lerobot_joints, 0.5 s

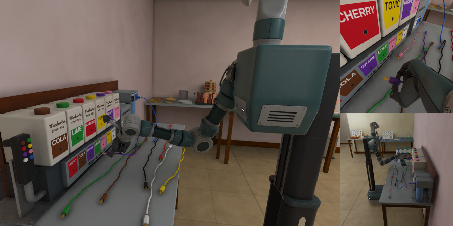R joints 21 12 -23 95 -16 -91 106, 603 -167 892, 43 20 -88, 22 -97 -11, 3, tips 18 34 107, 18 59 107, 6 45 62, -10 42 56, -22 41 51. Torso joints 781. Base. Camera 260 577 1290, 10 -97 -23, -99 -11 3
{"j1.pos": 21.5, "j2.pos": 12.3, "j3.pos": -23.3, "j4.pos": 95.3, "j5.pos": -16.1, "j6.pos": -91.4, "j7.pos": 106.3, "grip.pos": 3, "thumb_x.pos": 17.8, "thumb_y.pos": 33.9, "thumb_z.pos": 106.7, "index_x.pos": 18.3, "index_y.pos": 59.2, "index_z.pos": 107.0, "middle_x.pos": 6.3, "middle_y.pos": 45.1, "middle_z.pos": 62.2, "ring_x.pos": -9.9, "ring_y.pos": 42.1, "ring_z.pos": 56.1, "little_x.pos": -21.8, "little_y.pos": 41.2, "little_z.pos": 50.8, "t1.pos": 780.8, "forward.pos": 0.0, "left.pos": 0.0, "turn_left.pos": 0.0}

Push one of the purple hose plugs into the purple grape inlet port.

{"j1.pos": 31.2, "j2.pos": 6.7, "j3.pos": -24.7, "j4.pos": 77.8, "j5.pos": -19.4, "j6.pos": -94.8, "j7.pos": 120.6, "grip.pos": 0, "thumb_x.pos": 19.9, "thumb_y.pos": 53.6, "thumb_z.pos": 94.6, "index_x.pos": 21.5, "index_y.pos": 42.0, "index_z.pos": 96.6, "middle_x.pos": 6.3, "middle_y.pos": 44.3, "middle_z.pos": 62.8, "ring_x.pos": -10.4, "ring_y.pos": 41.6, "ring_z.pos": 56.7, "little_x.pos": -21.4, "little_y.pos": 41.2, "little_z.pos": 50.7, "t1.pos": 781.1, "forward.pos": 0.0, "left.pos": -0.1, "turn_left.pos": 0.0}
